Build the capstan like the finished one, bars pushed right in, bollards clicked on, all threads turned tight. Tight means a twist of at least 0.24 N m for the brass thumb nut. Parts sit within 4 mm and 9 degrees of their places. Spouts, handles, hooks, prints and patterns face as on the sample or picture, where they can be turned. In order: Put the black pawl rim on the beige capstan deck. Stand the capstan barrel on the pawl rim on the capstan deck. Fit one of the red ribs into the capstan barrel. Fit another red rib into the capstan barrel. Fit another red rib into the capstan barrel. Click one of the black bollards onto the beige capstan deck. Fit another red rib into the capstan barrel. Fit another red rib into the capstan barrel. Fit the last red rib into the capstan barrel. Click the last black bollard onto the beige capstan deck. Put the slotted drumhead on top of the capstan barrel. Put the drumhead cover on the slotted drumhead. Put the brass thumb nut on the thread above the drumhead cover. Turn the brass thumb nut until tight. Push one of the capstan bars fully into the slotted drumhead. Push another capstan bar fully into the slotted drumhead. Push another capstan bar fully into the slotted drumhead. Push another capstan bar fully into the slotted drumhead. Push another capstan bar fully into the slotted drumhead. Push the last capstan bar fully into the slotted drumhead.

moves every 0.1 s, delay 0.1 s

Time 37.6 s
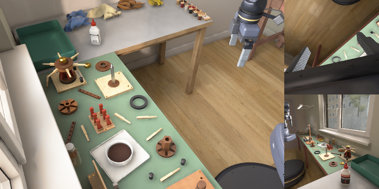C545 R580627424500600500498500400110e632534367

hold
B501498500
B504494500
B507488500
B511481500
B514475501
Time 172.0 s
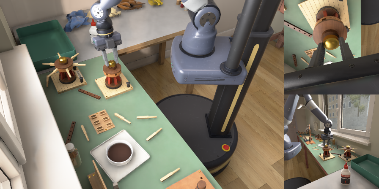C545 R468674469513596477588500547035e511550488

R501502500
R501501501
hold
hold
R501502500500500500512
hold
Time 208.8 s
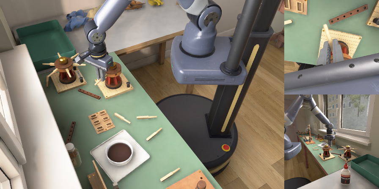C545 R458682454500600500415500552008e507556473

R507499511
R506500511
R506500510
R505500508
R503500506
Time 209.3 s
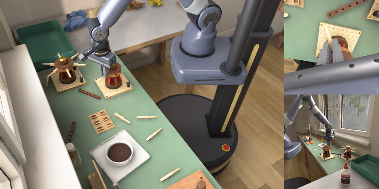C545 R461682458500600499415500552008e508555475

hold
hold
R502500503
R501500501
hold
hold
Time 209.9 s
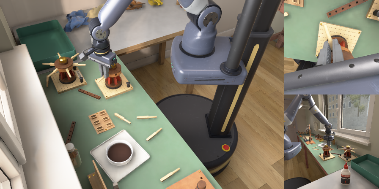C545 R461682458500600499415500552008e507555475

R500500502501499500520
hold
hold
R501499500
hold
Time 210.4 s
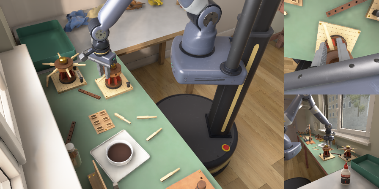C545 R460682458500600500414500552028e507555474

hold
R501496501
R501491501
R501487499500498500500
R502484497500493500500
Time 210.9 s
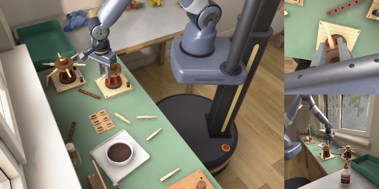C545 R461680458500600500414500551028e509553475

R505486492500487500500
R508490485500483500500
R510496481500482500500
R511500479500482500500
R511503479499482500500
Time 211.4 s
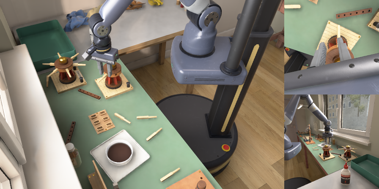C545 R464675451500600501404500526028e514551471

R511505480499481500500
R511507481500481500500
R511508480500482500500
R511508480500482500500
R510509481500481500500
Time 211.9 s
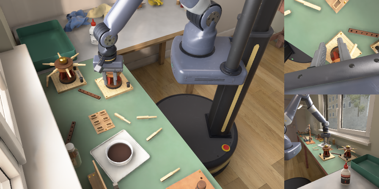C545 R470679439500600500400500492028e515553464

R510510482500481500500
R510511482499482499500
R510511482499482500500
R509512482500482500500
R509513483500481500500
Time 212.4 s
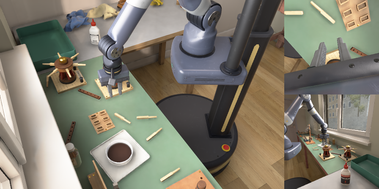C545 R476685429500600500409500458028e514557457

R508513484499481500500
R509514485499482500500
R508516485500482500500
R507517488500483500500
R505516492500485500500
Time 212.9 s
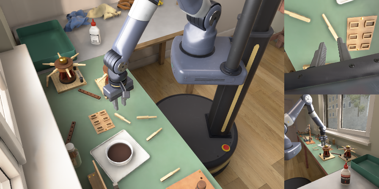C545 R480693420500600500429500429028e513563449

R503512496499488500500
R502508498499492500500
R501504500500496500500
hold
R500500501
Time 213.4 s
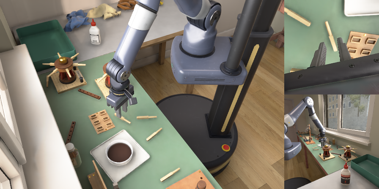C545 R481698418500600500442500419028e512566447

hold
hold
R501504500
R501509500
R501513501
R501515501
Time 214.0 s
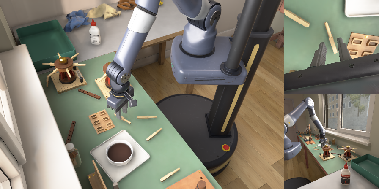C545 R481701418500600500442500419028e511568446

R500513500
R500508500
R501503501
hold
hold
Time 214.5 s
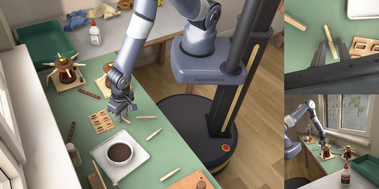C545 R481706418500600500442500419028e508572444

hold
R500500501500500500472
hold
hold
hold
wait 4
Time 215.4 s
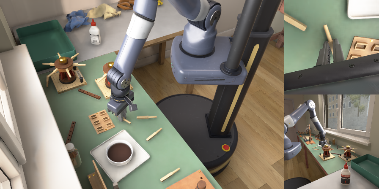C545 R481707418500600500442500419008e508572444

R501496500
R501491501500501500500
R501484505500504500500
R501476513499508500500
R502470523499512500500
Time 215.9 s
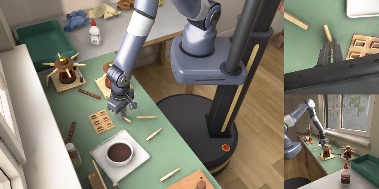C545 R481702420500600500439500421008e511567447

R503467533500515500500
R502468540501517500500
R501471544501518500500
R499477543500516500500
R496483538500513500500
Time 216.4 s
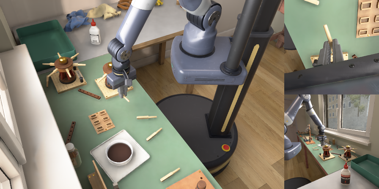C545 R481686439500600500418500443008e516552464

R494490529501509500500
R494496519501504500500
R495499510500501500500
R498500504
hold
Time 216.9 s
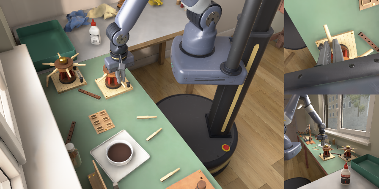C545 R478682450500600500412500452008e516550470

hold
hold
hold
R500500500
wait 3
R500500503
R498499505
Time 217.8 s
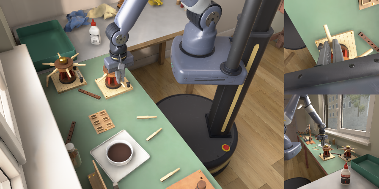C545 R478682450500600500412500452008e516550470

R497499507
R497499507
R497500508
R496500509
R496500510
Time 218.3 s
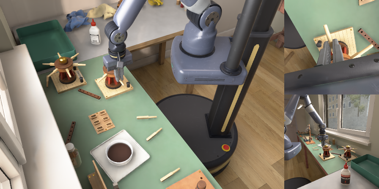C545 R477682453500600500412500452008e515550471

R496499510
R496499509
R496500508
R497500506501500500500
R498499505
